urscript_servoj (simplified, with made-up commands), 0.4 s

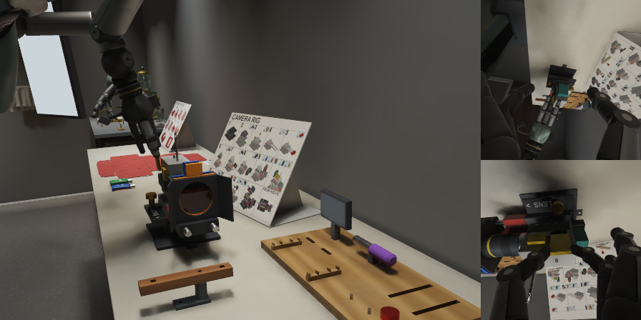R joints 113 -5 -114 114 -68 -2 127, 426 45 204, 28 -6 -96, 18 98 0, 28, tips 0 -24 144, 23 79 145, 0 21 146, -23 78 145. L joints 123 77 -123 108 -71 31 -56, 457 348 278, 0 -48 -88, 100 0 0, 80, tips 0 50 144, 23 -103 129, 0 -48 146, -23 -102 129. Torso joints 878. Base. Camera 72 -1022 406, 48 85 -21, 86 -50 -5
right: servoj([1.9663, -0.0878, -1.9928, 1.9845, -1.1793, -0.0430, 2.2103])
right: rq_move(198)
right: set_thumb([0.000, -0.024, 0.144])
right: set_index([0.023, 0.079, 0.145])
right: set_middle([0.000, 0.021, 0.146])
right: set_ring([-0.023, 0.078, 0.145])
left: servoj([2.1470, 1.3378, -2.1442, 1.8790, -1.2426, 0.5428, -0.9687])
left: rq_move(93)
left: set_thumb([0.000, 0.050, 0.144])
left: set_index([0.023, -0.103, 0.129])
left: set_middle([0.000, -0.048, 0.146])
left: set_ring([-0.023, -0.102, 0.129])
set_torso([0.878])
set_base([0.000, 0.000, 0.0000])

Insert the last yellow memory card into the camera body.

right: servoj([1.9635, -0.0742, -1.9959, 1.9888, -1.1715, -0.0490, 2.2020])
right: rq_move(228)
right: set_thumb([0.000, -0.008, 0.138])
right: set_middle([0.000, -0.002, 0.136])
set_base([0.000, 0.000, -0.0002])
